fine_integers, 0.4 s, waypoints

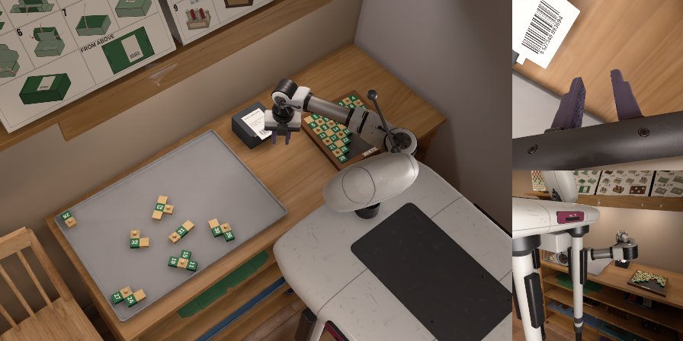R 665 -212 105, 0 0 -100, -65 -76 0, 31. Base. Camera -171 602 1593, 44 -37 -82, -62 -78 3
66502,-21191,10459,29462,-10792,-55,3063,0,0,0

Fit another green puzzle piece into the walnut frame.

69722,-8997,9811,31215,-3916,-41,3063,6,2,0
